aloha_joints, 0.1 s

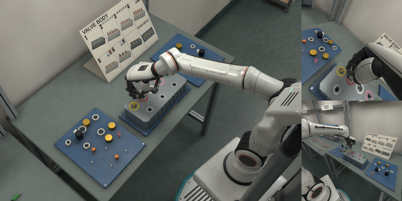R joints -18 -9 114 -5 43 -19, 548 202 144, 1 3 -100, 92 39 2, 2, tips 22 54 177, 34 78 178, 9 76 178, -14 60 82, -30 59 74. Torso joints 387. Base. Camera -111 679 1224, 45 -38 -81, -64 -77 0
[-0.319, -0.154, 1.987, -0.085, 0.757, -0.337, 0.01, 0.022, 0.054, 0.177, 0.034, 0.078, 0.178, 0.009, 0.076, 0.178, -0.014, 0.060, 0.082, -0.030, 0.059, 0.074, 0.387, 0.000, 0.000, 0.000]

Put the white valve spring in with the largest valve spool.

[-0.235, -0.166, 1.978, -0.158, 0.790, -0.274, 0.00, 0.022, 0.059, 0.175, 0.033, 0.075, 0.177, 0.009, 0.074, 0.177, -0.015, 0.060, 0.082, -0.030, 0.059, 0.074, 0.387, 0.000, 0.000, 0.000]
